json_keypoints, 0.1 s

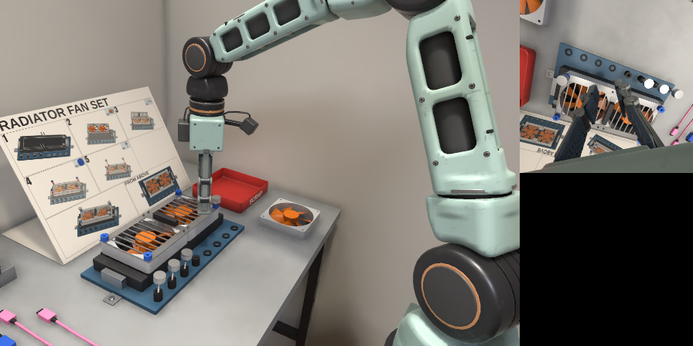R 512 -47 130, 0 0 -100, -71 70 0, 30. Base. Camera 54 441 505, 51 -75 -42, -80 -59 9
{"arm": {"points": [512.8, -47.7, 250.4, 529.9, -64.8, 130.3, 494.7, -29.9, 130.5]}, "base": [0.0, 0.0, 0.000]}

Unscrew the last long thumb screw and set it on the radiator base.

{"arm": {"points": [530.6, -87.0, 250.7, 539.2, -110.3, 130.7, 522.5, -63.7, 130.6]}}
